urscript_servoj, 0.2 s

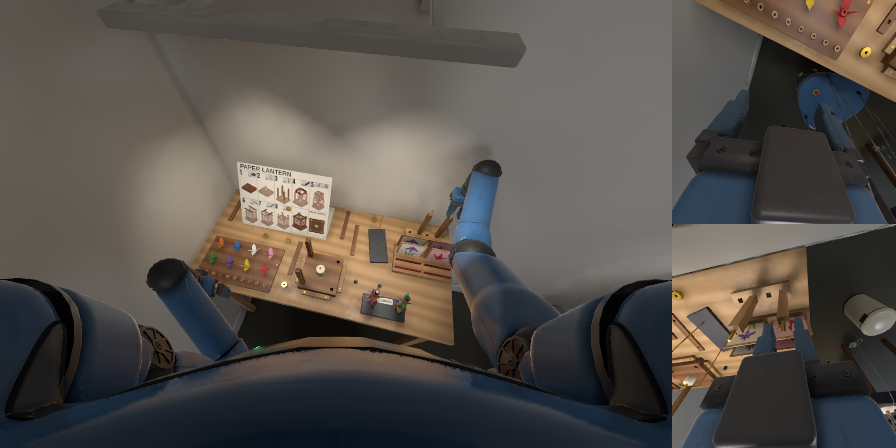R joints 25 40 57 0 -98 -12, 604 -462 205, -1 0 -100, -22 -97 0, 28. L joints 40 -13 132 0 -112 -40, 292 396 216, 9 8 -99, 0 -100 -8, 94. Torso joints 801. Base. Camera 100 0 927, 54 0 -84, 0 -100 0
servoj([0.4396, 0.7006, 0.9966, -0.0016, -1.7078, -0.2148]) # right
rq_move(178) # right
servoj([0.7027, -0.2216, 2.2952, -0.0027, -1.9577, -0.7058]) # left
rq_move(0) # left
set_torso([0.801])
set_base([0.000, 0.000, 0.0000])

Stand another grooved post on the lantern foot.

servoj([0.4402, 0.6992, 0.9504, 0.0003, -1.6572, -0.2152]) # right
set_base([0.000, 0.000, -0.0001])
